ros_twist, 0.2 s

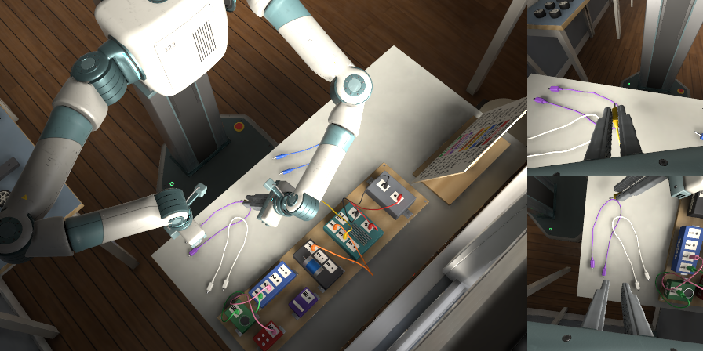R 441 -319 211, -1 0 -100, 100 -1 -1, 22. L 428 -117 79, -66 -25 -71, -35 94 -1, 11. Base. Camera 937 -374 1589, -33 21 -92, 68 73 -7

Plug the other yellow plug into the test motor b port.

right_twist: {linear: {x: 0.000, y: 0.000, z: 0.000}, angular: {x: 0.00, y: 0.00, z: 0.00}}
right_gripper: {position: 0.022}
left_twist: {linear: {x: 0.155, y: 0.031, z: 0.087}, angular: {x: 0.20, y: -0.81, z: -0.82}}
left_gripper: {position: 0.000}
cmd_vel: {linear: {x: 0.000, y: 0.000}, angular: {z: 0.00}}
